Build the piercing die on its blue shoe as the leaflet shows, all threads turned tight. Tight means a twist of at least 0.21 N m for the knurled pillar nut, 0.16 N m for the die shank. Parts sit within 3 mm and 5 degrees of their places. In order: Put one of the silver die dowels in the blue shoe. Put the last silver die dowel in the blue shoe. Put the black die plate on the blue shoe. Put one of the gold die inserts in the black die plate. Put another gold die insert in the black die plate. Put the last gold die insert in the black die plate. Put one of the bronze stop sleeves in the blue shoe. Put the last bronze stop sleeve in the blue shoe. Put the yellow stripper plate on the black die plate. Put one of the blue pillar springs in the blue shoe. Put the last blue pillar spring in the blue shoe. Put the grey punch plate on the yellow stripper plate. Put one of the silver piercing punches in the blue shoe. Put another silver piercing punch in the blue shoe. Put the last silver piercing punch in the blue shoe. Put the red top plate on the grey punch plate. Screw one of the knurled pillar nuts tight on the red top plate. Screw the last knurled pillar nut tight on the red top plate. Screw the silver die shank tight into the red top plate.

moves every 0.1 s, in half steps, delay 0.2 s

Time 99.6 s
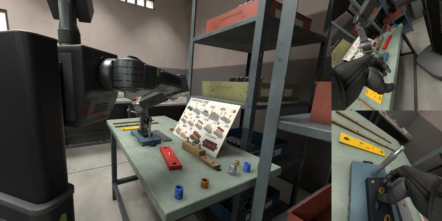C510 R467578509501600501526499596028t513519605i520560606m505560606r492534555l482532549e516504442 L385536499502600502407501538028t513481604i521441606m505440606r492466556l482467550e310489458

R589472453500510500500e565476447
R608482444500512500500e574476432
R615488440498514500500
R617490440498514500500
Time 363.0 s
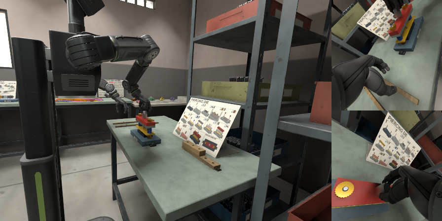C510 R469549502500600498600500496025t511518605i520555606m505557606r492536547l482535543e478461450 L416561556500600500401500511043t513489605i520433605m505432605r492466556l482467550e331482542

R539498507502478500500t499508499i500505500m500505500e528512479
R533498500502478500500t497510499i500504500m500504500e527508477
R526498489500476500500t494506499i500509500m500507500r500500502l500499503e531512474
R518500481500476500500t492500499i500510500m500508500r500499503e530508472
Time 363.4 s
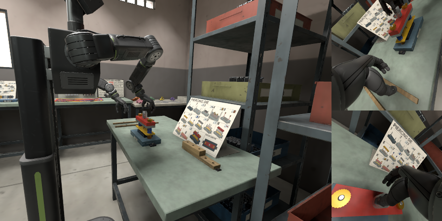C510 R475549505500600500600500508039t518509605i520559606m505561606r492536547l482535543e483463446 L416561557500600500401500511043t513489605i520433605m505432605r492466556l482467550e331482542

R508500475500476500500t490496499m500506500r500498506l501499505e528508472
R498500474500476500500t489493499i500503500r500500504e526508473
R486500477500476500500t489490499r500500502l500500503e521510478
R479500481500476500500t491487500r500500502e516512484
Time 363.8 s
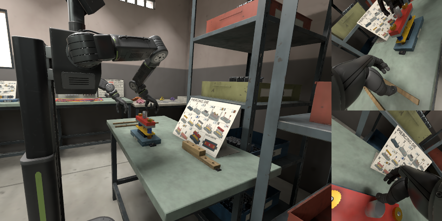C510 R479549503500600500598500521038t516518604i520569606m505569606r492534551l482534547e489464441 L417561557500600500401500511043t513489605i520433605m505432605r492466556l482467550e331482542

R472500488500476500500t495485500l500500501e515516486
R470502497500476500500t500485500e510518491
R471500507500476500500t503490500r500500502e504520499
R477500516500478500500t505495501l500500501e504522499
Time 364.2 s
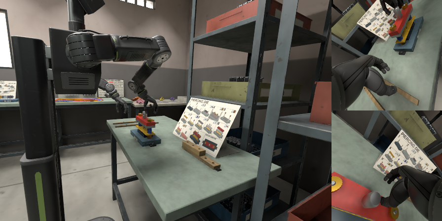C510 R476549501500600500594500534048t505509603i520569606m505569606r492534554l482534549e491467439 L416561556500600500401500511043t513489605i520433605m505432605r492466556l482467550e331482542

R484500520500478500500t506504501e504520499
R491500523500478500500t505507501e500520502
R498498525502478500500t503508501l501499500e502518500
R506498525502478500500t504510501e508520492
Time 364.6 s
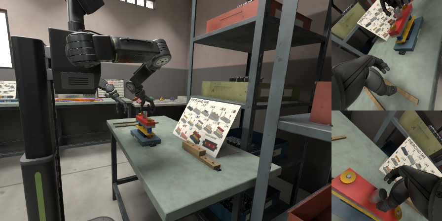C510 R472549504500600499588500547054t510502604i520569606m505569606r492534555l482534550e492470439 L416561557500600500401500511043t513489605i520433605m505432605r492466556l482467550e331481542

R514498521502478500500t504512501l501499500e511518487
R520500516500478500500t503514500e516516482 Le503496503
R524502504500478500500t500516500
R526500496500476500500t496515499
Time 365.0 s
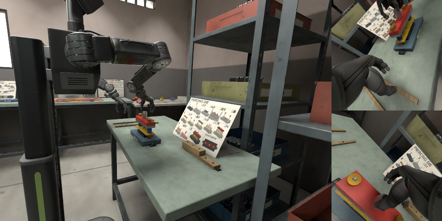C510 R473549508500600500581500558054t516502605i520569606m505569606r492534555l482533550e493473437 L416561556501600500401500511043t513489605i520433605m505432605r492466556l482467550e331482542

R521500484502476500500t493512499
R515500476502476500500t491505499
R501500473500476500500t490499500
R491502473500476500500t491494501
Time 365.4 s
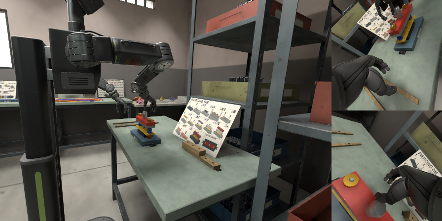C510 R476549508500600500573500568036t519521603i520569606m505569606r492534555l482533550e496473432 L417561557500600500401500511043t513489605i520433605m505432605r492466556l482467550e331481542

R482502478500476500500t492490501
R475502482500478500500t495487501
R469500491500478502500t499484501
R467500498500478502500t503484501
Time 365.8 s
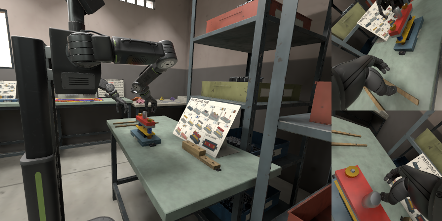C510 R476549505500600500563500578034t507522603i520569606m505569606r492534555l482533550e498472429 L417561556500600500401500511043t513489605i520433605m505432605r492466556l482467550e331481542

R469500508500476500500t506487501e494494510
R471500516500476500500t509492501
R479500524500478500500t510497501
R490498525500478500500t509502501e496508507
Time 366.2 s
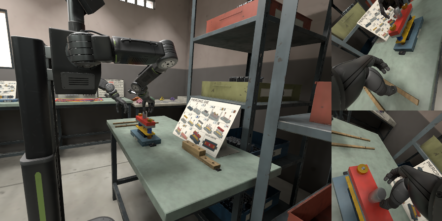C510 R471549505500600500552500586053t506504604i520569606m505569606r492534555l482533550e498471430 L417561556500600500401500511043t513489605i520433605m505432605r492466556l482467550e331481542

R502498524500478500500t506505501e503516497
R509500518500478500500t503508501e504518493 Le502498501
R516500513500478502500t500510500
R520500505502478500500t497512500
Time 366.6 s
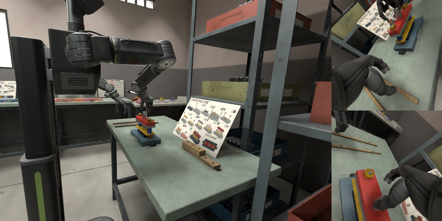C510 R469549510500600499540501592056t517500604i520569606m505569606r492534555l482533550e498473430 L416561557500600500401500511043t513489605i520433605m505432605r492466556l482467550e331481542

R522500499502478500500t495513500
R522500490502478500500t492511500
R519502479500476500500t489507500
R512502472500476500500t487501500e514500474
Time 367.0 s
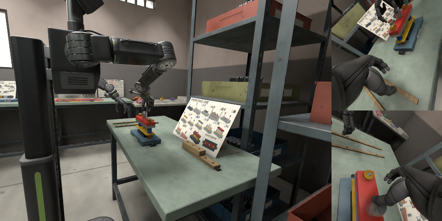C510 R471549511500600500528500596045t526512604i520569606m505569606r492534555l482533550e499473428 L416561557501600500401501511043t513489605i520433605m505432605r492466556l482467550e331481542

R498502467500476500500t487494501e514508472 Le498500499
R488502468500476500500t484488501e511512479
R477504473500476500500t488482502 Le498504499
R470504479500478500500t494478502
